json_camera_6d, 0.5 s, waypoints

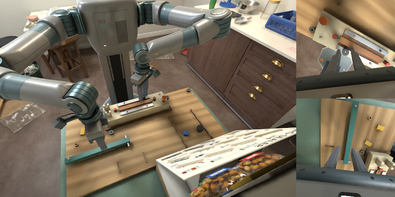R -183 173 598, 0 68 73, -36 -69 63, 40. L -27 -14 817, 0 68 73, -53 62 -58, 35. Base. Camera 688, 0 -68 -73
{"right": {"position": [-0.183, 0.173, 0.598], "rotation": [-0.933, 0.262, -0.248, -0.360, -0.685, 0.633], "gripper": 0.040}, "left": {"position": [-0.027, -0.014, 0.817], "rotation": [0.845, 0.394, -0.361, -0.534, 0.619, -0.576], "gripper": 0.035}, "base": [0.000, 0.000, 0.000]}

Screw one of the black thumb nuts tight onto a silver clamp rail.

{"right": {"position": [-0.183, 0.173, 0.598], "rotation": [-0.933, 0.260, -0.247, -0.359, -0.685, 0.634], "gripper": 0.040}, "left": {"position": [-0.027, -0.014, 0.817], "rotation": [0.798, -0.441, 0.411, 0.603, 0.586, -0.541], "gripper": 0.035}, "base": [0.000, 0.000, 0.000]}
